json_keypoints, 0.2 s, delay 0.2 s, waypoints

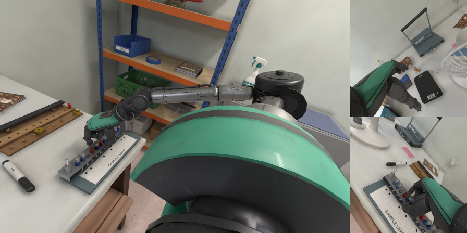R 396 -392 815, 5 2 -100, 94 34 6, 14, tips 15 26 124, 15 67 125, 6 44 74, -10 40 66, -22 39 60. L 515 242 1132, 0 0 -100, -100 0 0, 96, tips 15 12 123, 21 -106 124, 4 -106 125, -13 -107 122, -28 -104 102. Base. Head -72 30. Camera 128 -85 1225, 15 -82 -55, -93 -31 22
{"right": {"points": [389.5, -394.4, 934.8, 380.0, -397.4, 814.0, 411.9, -385.8, 816.0], "thumb": [14.9, 26.4, 124.3], "index": [14.9, 66.7, 125.4], "middle": [6.5, 43.9, 74.1], "ring": [-9.9, 39.9, 65.5], "little": [-21.6, 39.2, 59.5]}, "left": {"points": [514.8, 242.6, 1252.2, 457.2, 242.5, 1132.0, 573.2, 242.5, 1132.4], "thumb": [15.1, 12.0, 123.1], "index": [21.1, -105.7, 124.2], "middle": [4.0, -106.2, 125.3], "ring": [-12.5, -106.9, 121.5], "little": [-28.1, -104.4, 102.2]}, "base": [0.0, 0.0, 0.000], "head": [-1.255, 0.524]}

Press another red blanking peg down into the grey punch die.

{"right": {"points": [388.2, -394.6, 920.4, 378.0, -398.0, 799.7, 410.3, -386.5, 801.5], "thumb": [15.0, 25.8, 124.3], "index": [14.9, 67.6, 125.7], "middle": [6.2, 44.1, 73.4], "ring": [-9.9, 39.8, 65.9], "little": [-21.4, 39.2, 59.6]}, "left": {"points": [515.5, 242.0, 1252.2, 457.4, 241.9, 1132.2, 573.4, 241.9, 1132.1]}, "base": [0.4, -0.2, 0.001], "head": [-1.254, 0.524]}
